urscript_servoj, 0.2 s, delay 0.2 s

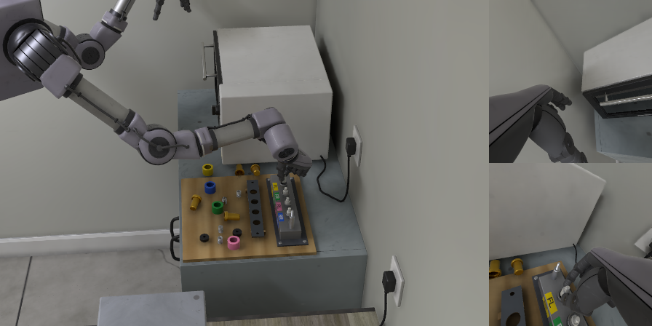R joints 34 29 59 49 -71 -23, 597 -454 76, -11 23 -97, 98 18 -7, 2, tips 15 34 124, 21 58 126, 5 45 62, -12 43 56, -28 40 51. L joints 44 -13 97 -14 -103 -2, 616 192 327, 0 0 -100, -100 0 0, 96, tips 15 12 123, 26 -105 124, 5 -106 125, -16 -106 122, -40 -102 103. Torso joints 697. Base. Camera -442 -1766 1354, 45 66 -59, 82 -57 0
servoj([0.5911, 0.4993, 1.0214, 0.8619, -1.2338, -0.3999]) # right
rq_move(250) # right
set_thumb([0.015, 0.034, 0.124]) # right
set_index([0.021, 0.058, 0.126]) # right
set_middle([0.005, 0.045, 0.062]) # right
set_ring([-0.012, 0.043, 0.056]) # right
set_little([-0.028, 0.040, 0.051]) # right
servoj([0.7604, -0.2350, 1.6878, -0.2396, -1.7990, -0.0278]) # left
rq_move(0) # left
set_thumb([0.015, 0.012, 0.123]) # left
set_index([0.026, -0.105, 0.124]) # left
set_middle([0.005, -0.106, 0.125]) # left
set_ring([-0.016, -0.106, 0.122]) # left
set_little([-0.040, -0.102, 0.103]) # left
set_torso([0.697])
set_base([0.000, 0.000, 0.0000])

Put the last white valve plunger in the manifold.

servoj([0.5854, 0.5022, 1.0110, 0.8890, -1.2067, -0.4192]) # right
rq_move(254) # right
set_thumb([0.018, 0.041, 0.122]) # right
set_index([0.021, 0.051, 0.123]) # right
set_little([-0.028, 0.041, 0.050]) # right
servoj([0.7613, -0.2347, 1.6869, -0.2394, -1.7988, -0.0275]) # left
set_base([0.000, 0.000, 0.0001])
